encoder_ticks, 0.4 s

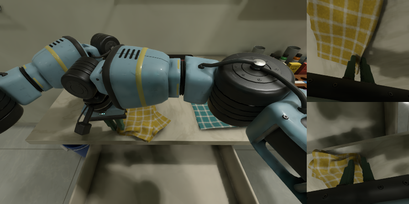R joints 129 -13 -96 70 93 -92 83, 484 120 829, 6 -14 -99, 2 99 -14, 18. L joints 118 21 -79 67 -92 90 -135, 638 118 830, 0 -14 -99, 0 99 -14, 12. Torso joints 299. Base. Head 0 45. Camera 228 0 1202, 71 0 -71, 0 -100 0
3519,1903,951,2842,3103,997,2989,18,3396,2287,1147,2811,998,3076,517,12,299,0,0,2048,2048,2559

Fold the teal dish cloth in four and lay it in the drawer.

3520,1905,955,2846,3103,1000,2989,26,3399,2287,1146,2812,997,3081,518,25,299,0,0,2048,2048,2559
